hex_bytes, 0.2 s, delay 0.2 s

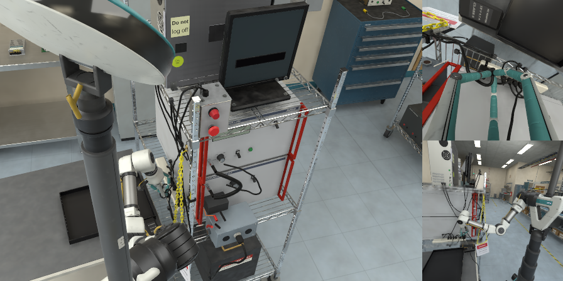R -120 1456 1233, 27 94 22, -32 -13 94, 6, tips 0 -10 198, 10 3 199, -5 7 198. Base. Camera 1608, 4 67 74, 100 -6 0

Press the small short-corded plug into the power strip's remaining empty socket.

78C8338338127D8988FFF800800800800800800800800800800800800
